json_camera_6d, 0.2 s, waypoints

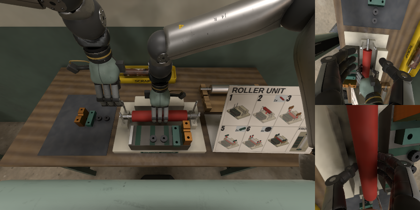R 10 41 569, 1 70 71, 0 71 -70, 43, tips 0 -30 144, 23 30 146, 0 30 147, -23 30 147. L -144 -38 445, -1 57 82, 0 -82 57, 57, tips 0 38 145, 23 -36 147, 0 -37 147, -23 -36 147. Base. Head 0 55. Camera 558, 0 -57 -82
{"right": {"position": [0.010, 0.041, 0.569], "rotation": [1.000, -0.005, -0.007, -0.002, 0.712, -0.702], "gripper": 0.043, "thumb": [0.000, -0.030, 0.144], "index": [0.023, 0.030, 0.146], "middle": [0.000, 0.030, 0.147], "ring": [-0.023, 0.030, 0.147]}, "left": {"position": [-0.144, -0.038, 0.445], "rotation": [-1.000, -0.005, -0.005, 0.001, -0.823, 0.569], "gripper": 0.057, "thumb": [0.000, 0.038, 0.145], "index": [0.023, -0.036, 0.147], "middle": [0.000, -0.037, 0.147], "ring": [-0.023, -0.036, 0.147]}, "base": [0.000, 0.000, 0.000], "head": [0.000, 0.959]}

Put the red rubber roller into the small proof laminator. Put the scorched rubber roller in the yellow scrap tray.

{"right": {"position": [0.011, 0.041, 0.569], "rotation": [1.000, -0.013, -0.020, -0.005, 0.712, -0.703], "gripper": 0.028, "thumb": [0.000, 0.007, 0.126], "index": [0.023, 0.005, 0.138], "middle": [0.000, 0.005, 0.139], "ring": [-0.023, 0.005, 0.139]}, "left": {"position": [-0.144, -0.038, 0.445], "rotation": [-1.000, -0.005, -0.005, 0.001, -0.823, 0.568], "gripper": 0.057, "thumb": [0.000, 0.038, 0.145], "index": [0.023, -0.036, 0.147], "middle": [0.000, -0.037, 0.147], "ring": [-0.023, -0.037, 0.147]}, "base": [0.000, 0.001, 0.000], "head": [0.005, 0.960]}
